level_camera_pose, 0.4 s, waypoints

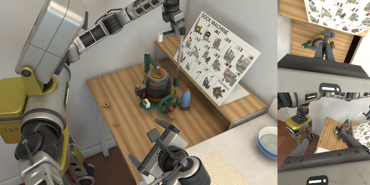R 20 592 426, -42 48 77, 60 -49 63, 110. L 169 636 1070, 23 97 12, 44 0 -90, 11. Base. Camera 1061, 0 69 72, 100 0 0
R505648357458548577560451563110 L542659518523597512544500410011 B500500500

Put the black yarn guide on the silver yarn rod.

L542660518523597511544500410000
